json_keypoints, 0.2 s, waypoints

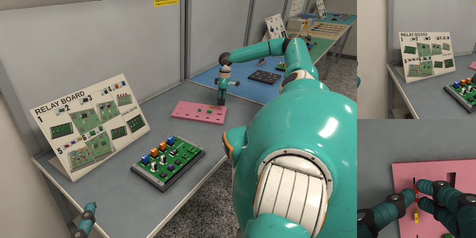R 364 -513 61, -2 3 -100, -20 98 4, 1, tips 0 -10 145, 12 8 146, -12 8 146. L 349 478 326, 76 -64 -7, -64 -77 6, 126, tips 0 75 145, 12 -74 147, -12 -74 147. Base. Camera 61 555 664, 40 -74 -55, -88 -47 -1
{"right": {"points": [366.6, -516.7, 181.3, 366.4, -522.8, 61.0, 362.2, -502.7, 61.8], "thumb": [0.0, -9.6, 145.5], "index": [11.5, 7.7, 146.5], "middle": [-11.5, 8.5, 146.3]}, "left": {"points": [257.5, 555.5, 334.4, 302.3, 422.4, 329.9, 395.8, 534.4, 321.8], "thumb": [0.0, 75.1, 145.4], "index": [11.5, -74.1, 146.5], "middle": [-11.5, -74.1, 146.5]}, "base": [0.0, 0.0, 0.000]}

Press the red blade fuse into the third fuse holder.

{"right": {"points": [366.0, -499.0, 195.3, 365.7, -505.7, 75.1, 363.1, -485.9, 75.7], "thumb": [0.0, -0.5, 141.5], "index": [11.5, 0.8, 143.6], "middle": [-11.5, 2.5, 144.3]}, "left": {"points": [257.4, 555.7, 334.5, 302.2, 422.6, 330.0, 395.7, 534.6, 321.9]}, "base": [-0.2, -0.2, 0.000]}
